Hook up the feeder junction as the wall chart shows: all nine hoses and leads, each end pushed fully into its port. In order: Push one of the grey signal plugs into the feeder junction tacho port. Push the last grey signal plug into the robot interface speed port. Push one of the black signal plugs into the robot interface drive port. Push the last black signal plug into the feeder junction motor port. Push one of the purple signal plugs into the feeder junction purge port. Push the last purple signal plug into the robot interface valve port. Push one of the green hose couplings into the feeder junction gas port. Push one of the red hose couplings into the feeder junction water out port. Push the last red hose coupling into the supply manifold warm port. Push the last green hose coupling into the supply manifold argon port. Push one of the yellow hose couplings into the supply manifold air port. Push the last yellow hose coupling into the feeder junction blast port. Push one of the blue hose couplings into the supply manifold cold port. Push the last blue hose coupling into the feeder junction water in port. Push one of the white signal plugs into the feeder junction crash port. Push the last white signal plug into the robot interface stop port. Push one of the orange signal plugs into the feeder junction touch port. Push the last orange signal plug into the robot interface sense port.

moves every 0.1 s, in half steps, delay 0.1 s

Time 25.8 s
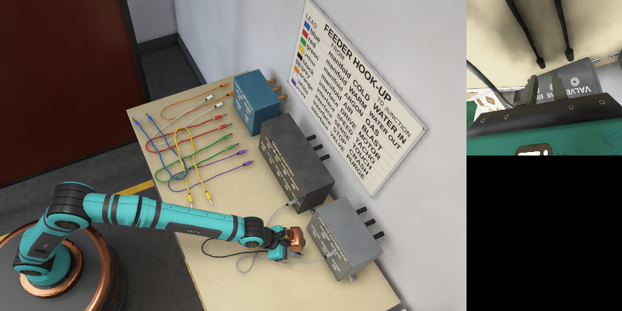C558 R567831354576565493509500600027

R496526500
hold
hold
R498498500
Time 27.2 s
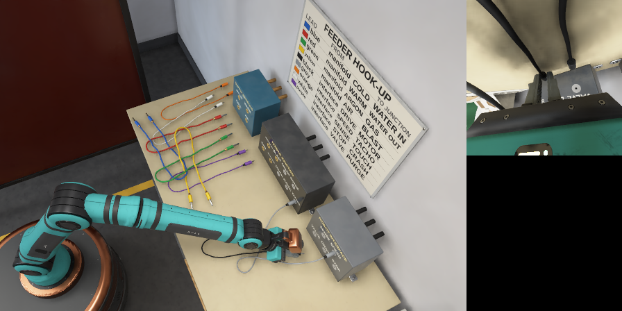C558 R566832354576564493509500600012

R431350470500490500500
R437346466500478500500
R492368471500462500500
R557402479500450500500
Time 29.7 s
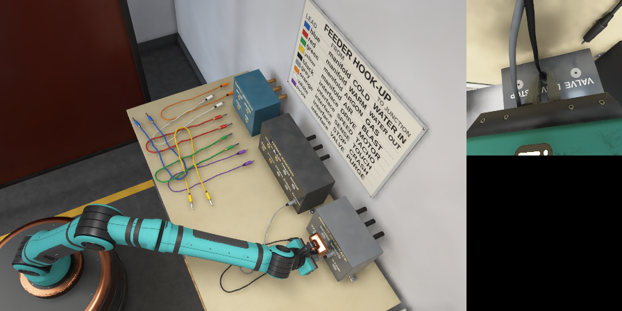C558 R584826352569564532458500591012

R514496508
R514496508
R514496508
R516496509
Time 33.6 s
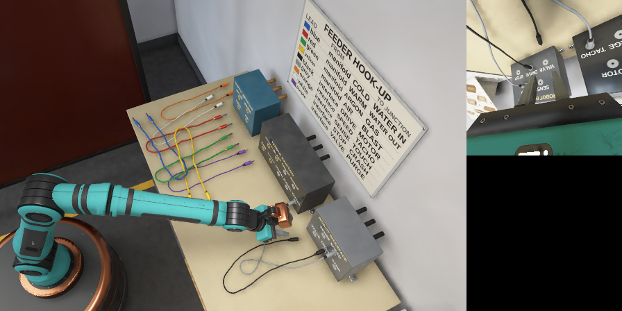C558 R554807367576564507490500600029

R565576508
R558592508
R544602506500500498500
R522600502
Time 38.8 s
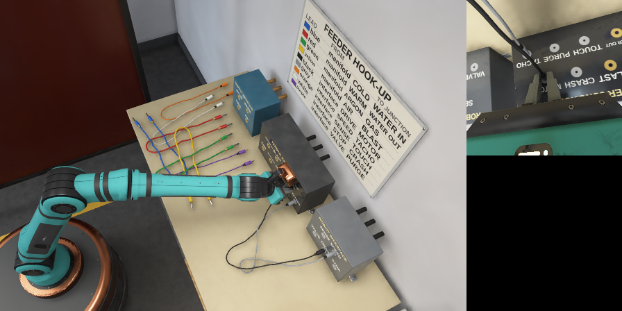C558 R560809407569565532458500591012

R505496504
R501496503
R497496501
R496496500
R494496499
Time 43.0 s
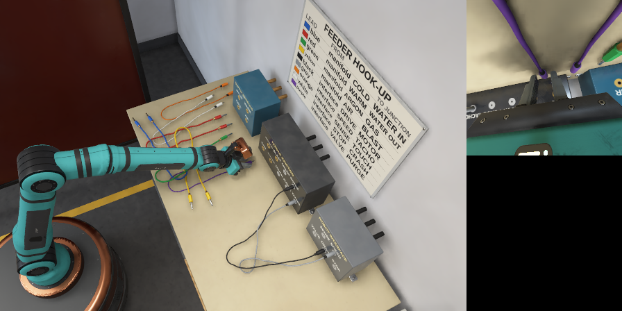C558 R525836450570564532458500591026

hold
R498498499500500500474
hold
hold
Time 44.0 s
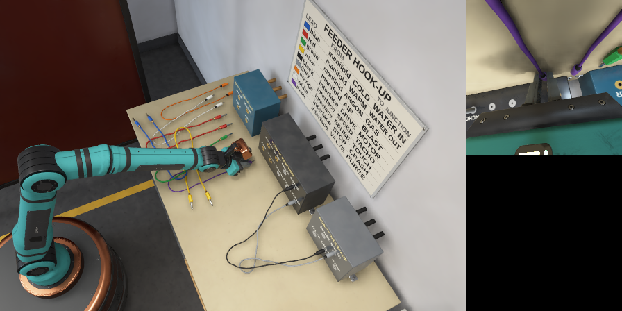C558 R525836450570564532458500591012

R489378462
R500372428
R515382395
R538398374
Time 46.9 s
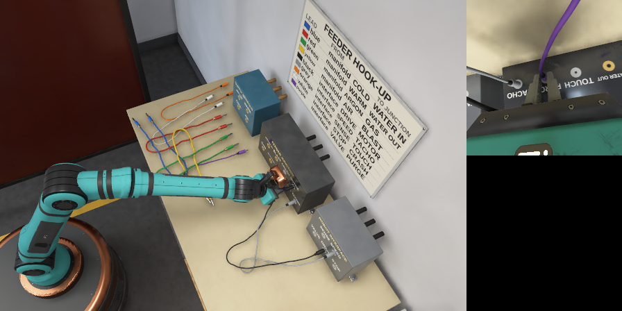C558 R556825414569564532458500591012

R515498509
R515498509
hold
R505498504
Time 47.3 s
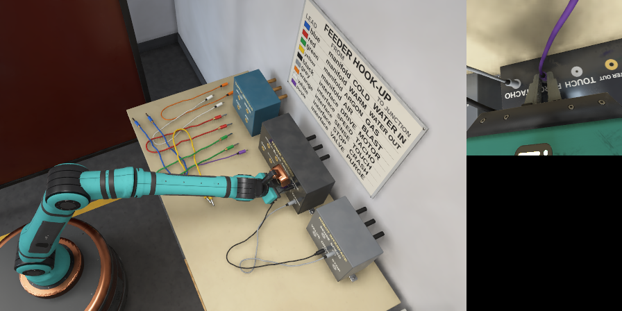C558 R557825415569565532458500591012

R501496503
R497496501
R494496499
hold
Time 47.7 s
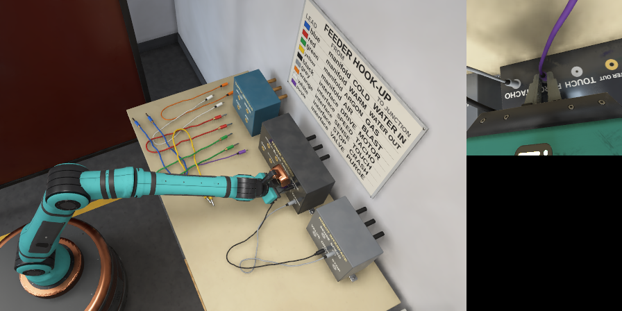C558 R557825415569565532458500591012

R494496499
hold
R494496499
hold
hold
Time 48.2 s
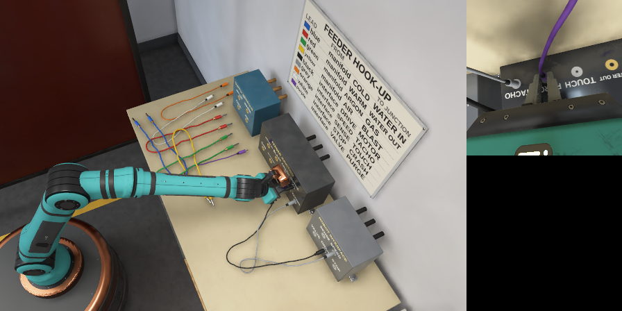C558 R557826415570564532458500591012

R497496501500500500500
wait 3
R496496498500500500514
hold
hold
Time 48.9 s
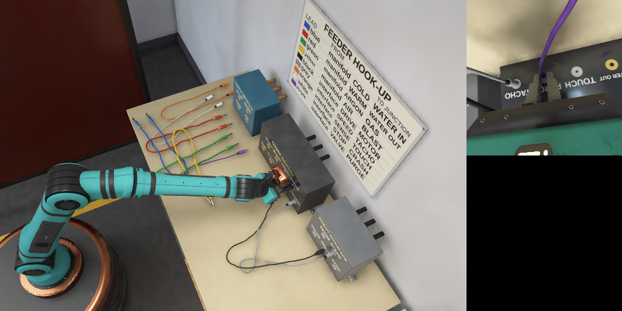C558 R557826415570564532458500591014

R497496501
R490494498
R468490488
R443476476
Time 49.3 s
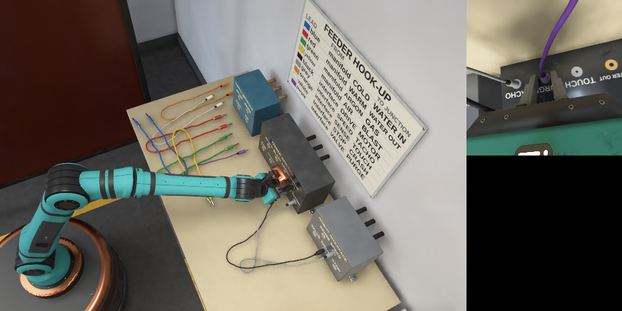C558 R557826415570564532458500591026

R418450464
R403426466
R400402491
R402402530
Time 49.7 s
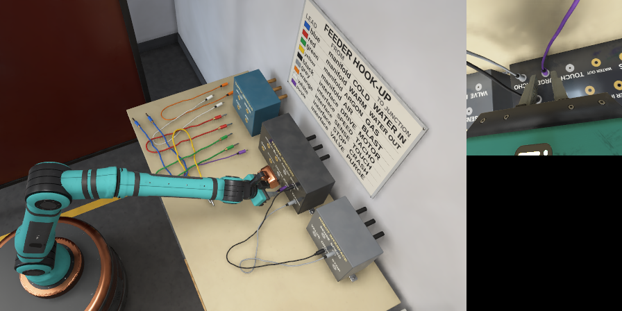C558 R545818410570564532458500591026

R407430578
R408470612
R409512630
R411536635
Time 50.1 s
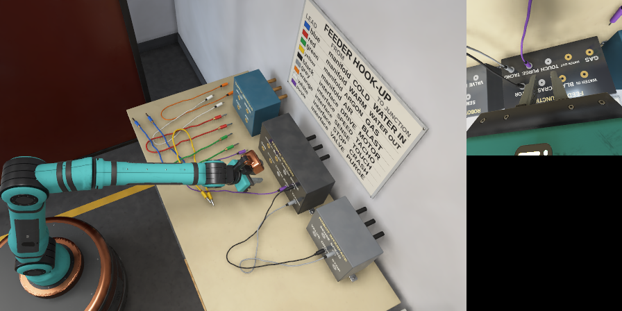C558 R531809421570564532458500591026

R409548634
R412552633
R414550630
R422542618
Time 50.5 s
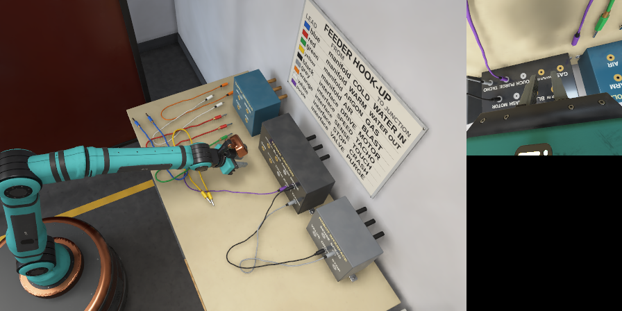C558 R517816442570564532458500591026

R436530596
R452520571
R472508542
hold
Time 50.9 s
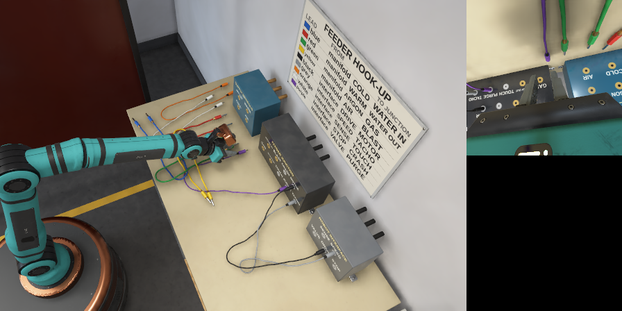C558 R508821456570564532458500591026

hold
hold
hold
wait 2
R513506506
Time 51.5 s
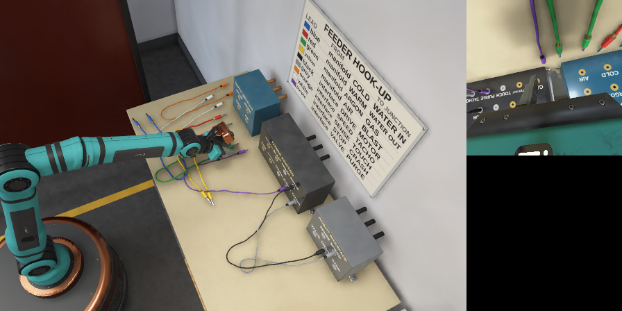C558 R507822458570564532458500591026

R531516514500502500500
R551534524500504500500
R562546529500506500500
R554554527
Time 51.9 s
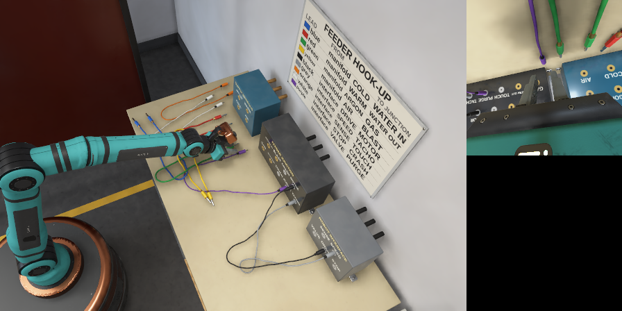C558 R511824460570564532459500591026

R539556520500504500500
R519548511
R507538503
R500522500
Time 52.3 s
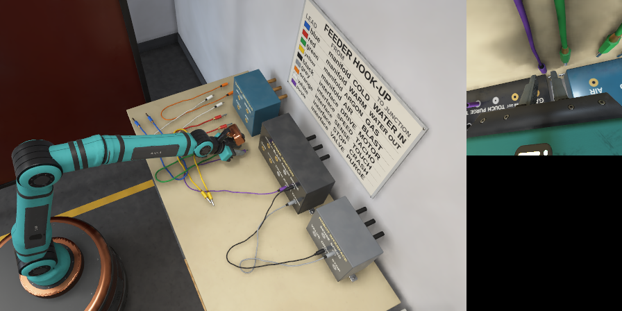C558 R518833463570565530461500592026

R498510499
hold
hold
hold
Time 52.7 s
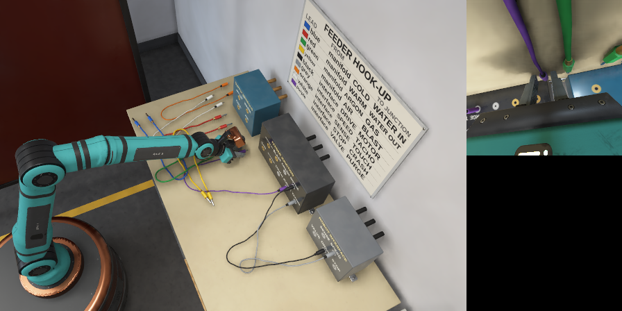C558 R518836463570564530461500592026

R497496501500500500474
hold
hold
hold
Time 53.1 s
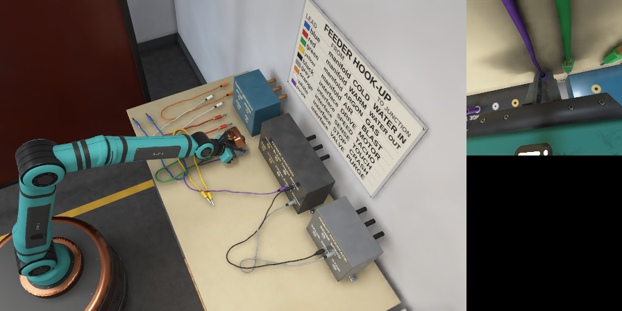C558 R518836463570564530461500592012

hold
R498498499
hold
hold
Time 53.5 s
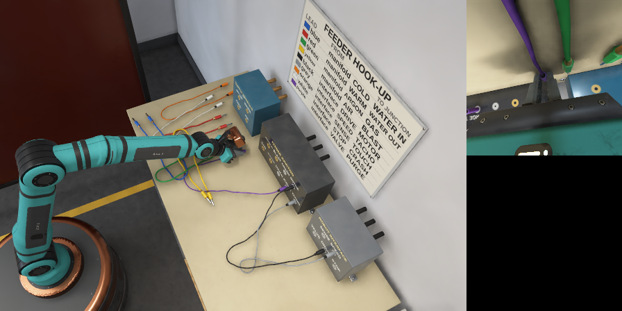C558 R518836463570564530461500592012

hold
hold
R496470498
R496440494
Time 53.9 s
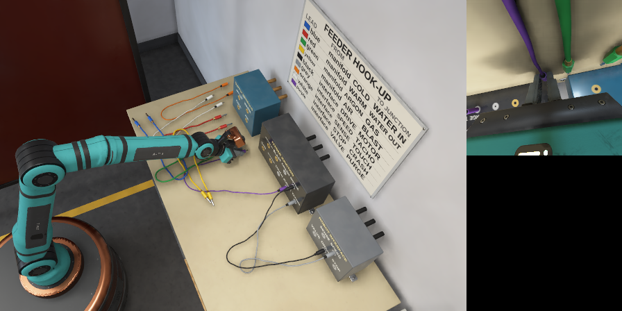C558 R518836463570564530461500592012

R502400475
R511374453
R530364424
R546368400500498500500
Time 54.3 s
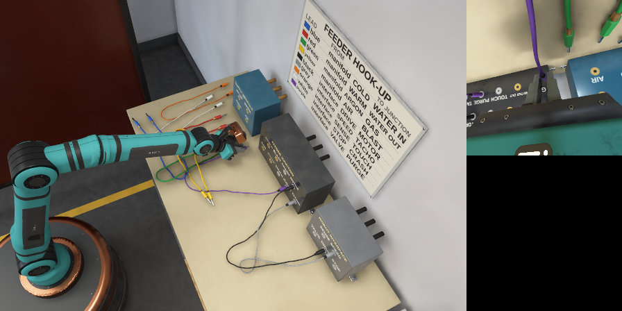C558 R519822459570564530461500592012

R560386378
R569408362
R575434351
R578456344
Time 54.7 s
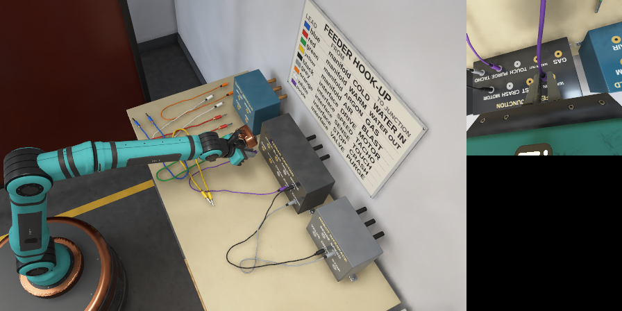C558 R529805441570565531460500592012

R582474342500498500500
R584486338
R582492337
R581496337
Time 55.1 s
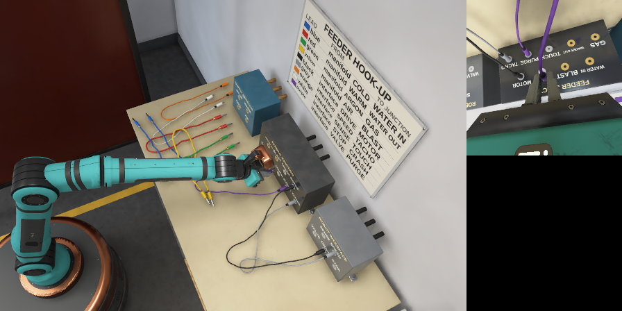C558 R542801416569565531459499591012

R582494337499498497500
R582494337
R583492336
R582494340
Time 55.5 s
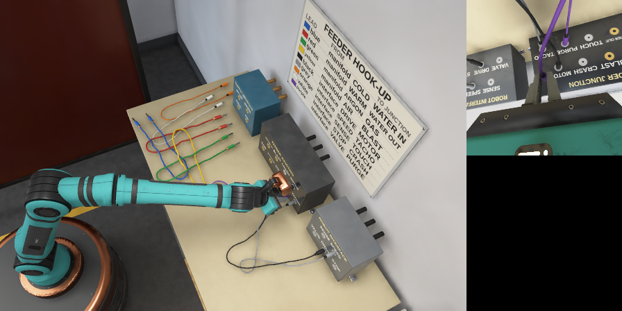C558 R555801391569565532458500591012

R582516351
R577548371500500500500
R563592412
R545622455
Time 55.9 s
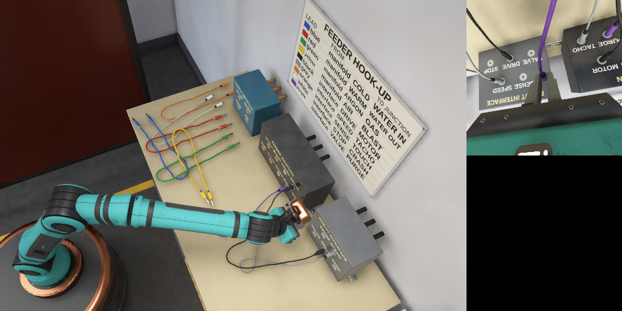C558 R568805368569565532458500591012

R529620489
R519598502
R512560503
hold
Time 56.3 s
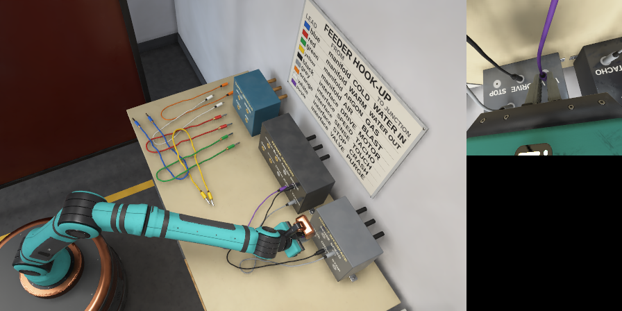C558 R573823365569565532458500591012

hold
R497500501
hold
hold
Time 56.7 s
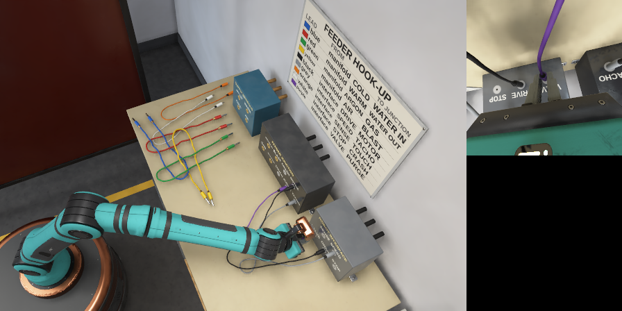C558 R574825365569565532458500591012

hold
hold
R499496502
hold
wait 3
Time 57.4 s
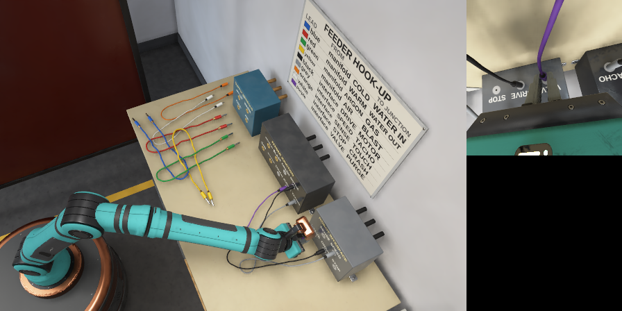C558 R574826366569565532458500591012

R499496502
R503494503
R507494503
R511494505
R511496505
R510496507498500499500
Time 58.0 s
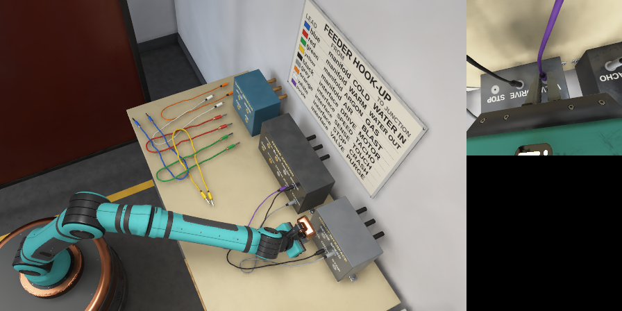C558 R575825366569565532458500591012

R510496507
R510494507
R512496508500500500500
R514496509
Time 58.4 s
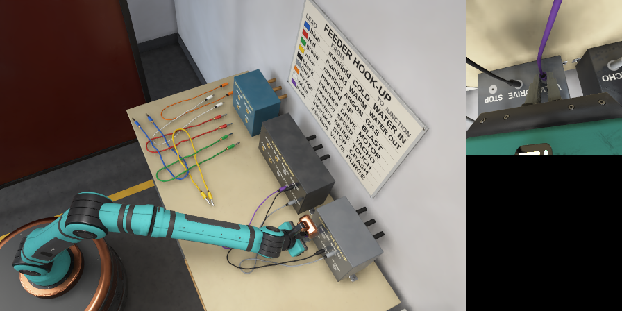C558 R577825367569565532458500591012

R514496509
R515496509
R515496509
hold
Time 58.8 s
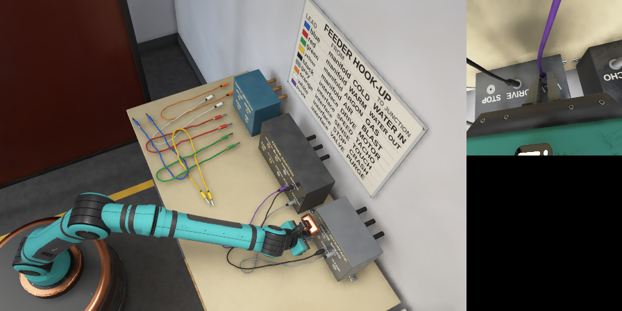C558 R578825367568566532458500591012

R505496504
R501496503
R499496502
R496496500
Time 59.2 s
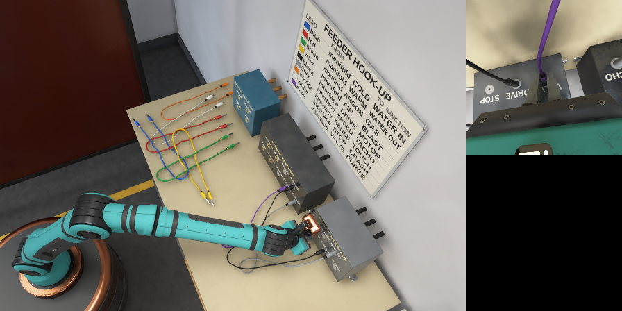C558 R579826368568566532458500591012

R494496499
hold
hold
hold
R496494500500498500514
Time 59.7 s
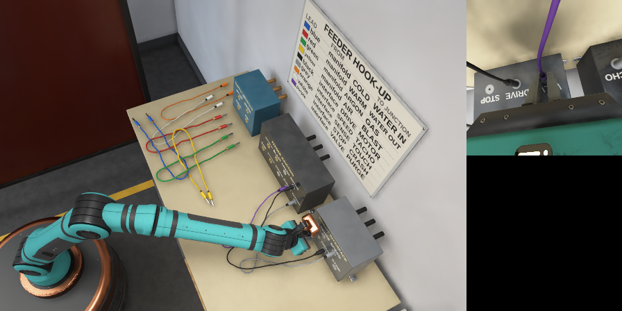C558 R579826368569565532458500591012

hold
hold
hold
R490486498
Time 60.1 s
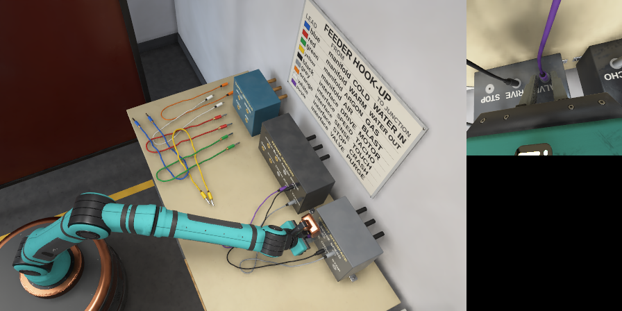C558 R579825368569565532458500591026

R476466491
R461432484
R448394478
R437376497
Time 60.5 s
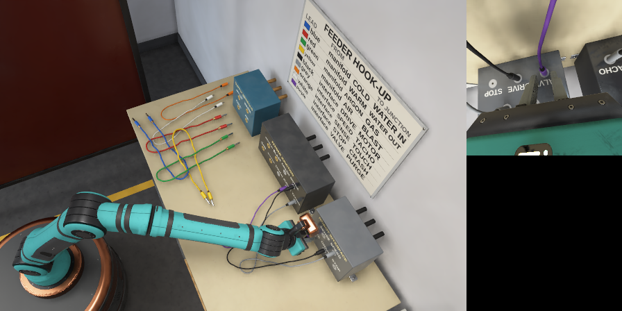C558 R575820366569565532457500590026

R425380533
R414406579
R406444615500498500500
R400474637
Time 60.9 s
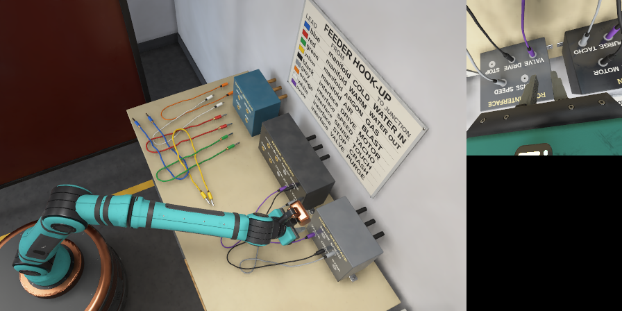C558 R564803372569565532457500590026

R397494644500496500500
R390502647
R388506646500496500500
R385506644500496500500
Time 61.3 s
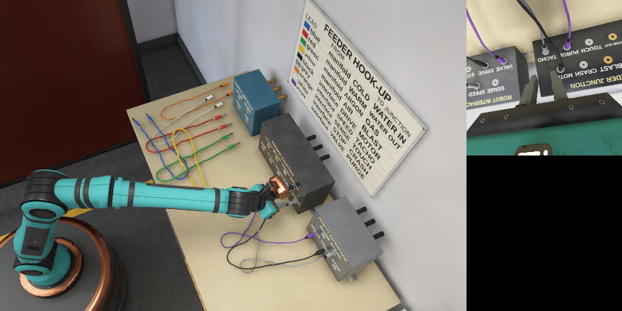C558 R549802394569565533456501590026

R385508644500496500500
R384508644502494501500
R383508645
R383512642502494501500
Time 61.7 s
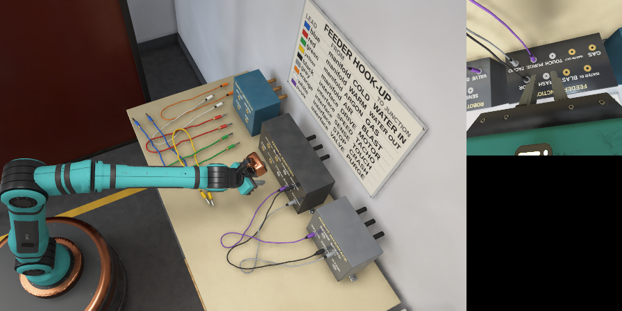C558 R531804416568565535454500589026

R384518642
R387530639500496500500
R388544638500496500500
R394556631501496498500
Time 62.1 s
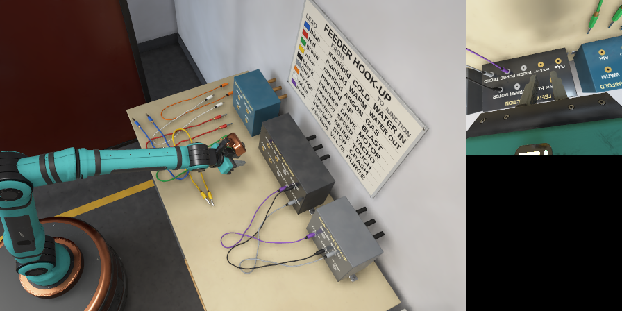C558 R514807438567565536453500588026

R399568625
R412568607500496500500
R430558587
R451538560
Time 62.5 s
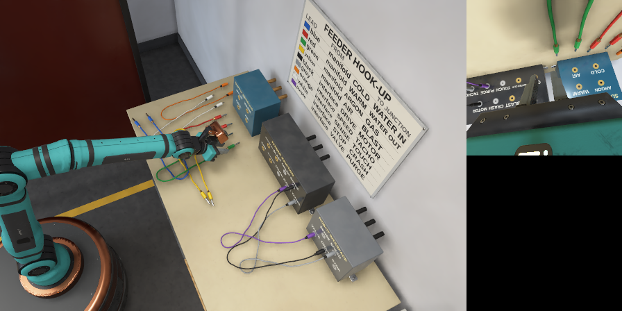C558 R499818457567564537451501587026

R470520534
hold
hold
R497498501
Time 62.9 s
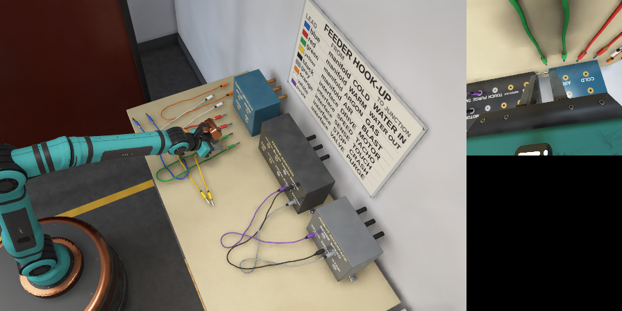C558 R494822463567565537451501587026

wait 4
R499498497
hold
hold
hold
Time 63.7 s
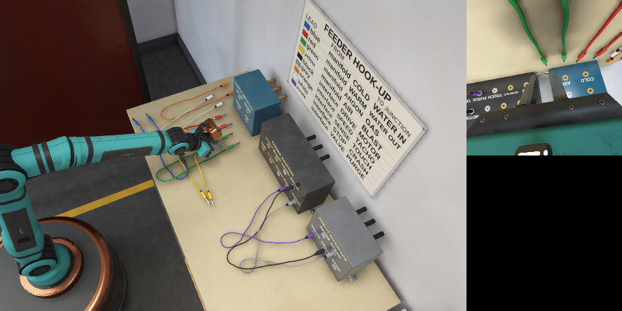C558 R495822463566565538451500587026

R498498499
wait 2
R514506508
R530516520501498498500
R553532532501496498500
R563544538500494500500
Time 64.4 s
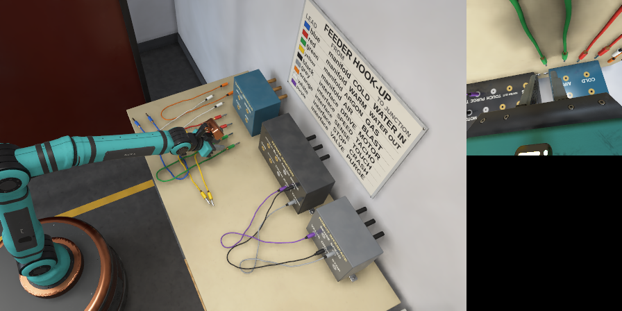C558 R497823464566564538450500587026

R558552536
R543556525
R524550514
R509540505
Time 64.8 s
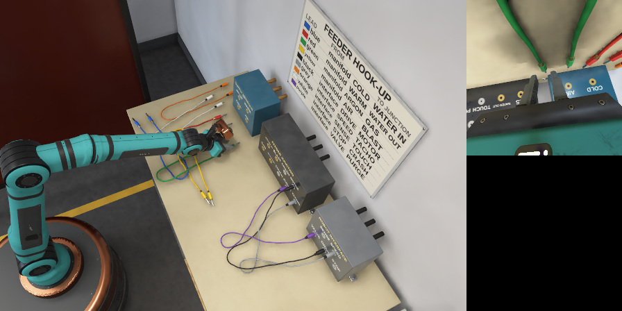C558 R506832469565565539448500586026

R502524501
hold
hold
hold
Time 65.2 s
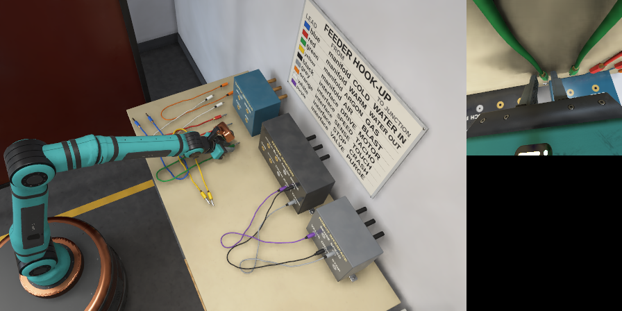C558 R507836470565565539448500586026

R497498501500500500474
hold
hold
hold
hold
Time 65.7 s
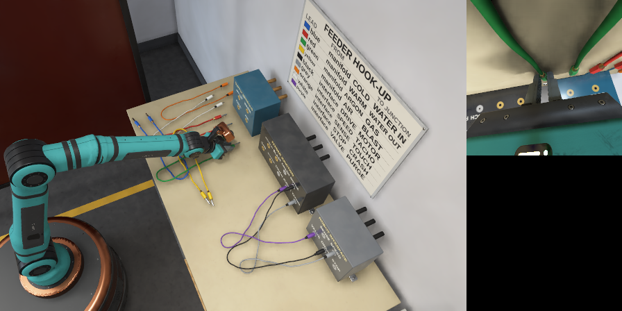C558 R507836470565565539448500586013

hold
R498474496
R501452487500502500500
R521432457500508500500
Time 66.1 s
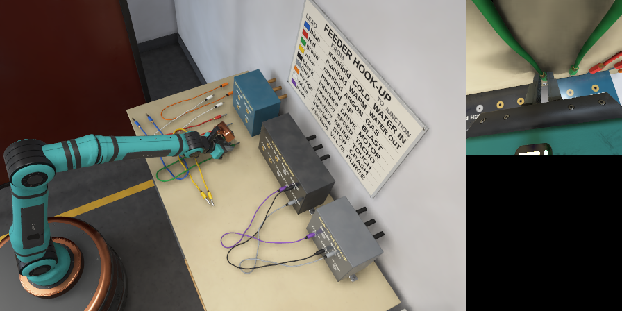C558 R507835470565565539448500586013

R548428428500516500500
R581446413500518500500
R602466417500518500500
R599488446
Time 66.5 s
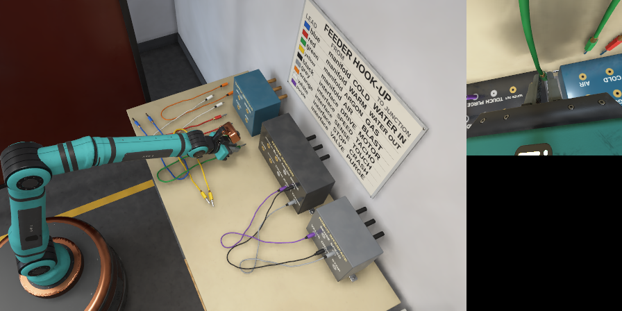C558 R514825460568565535454500589013

R583500477
R552502498
hold
hold
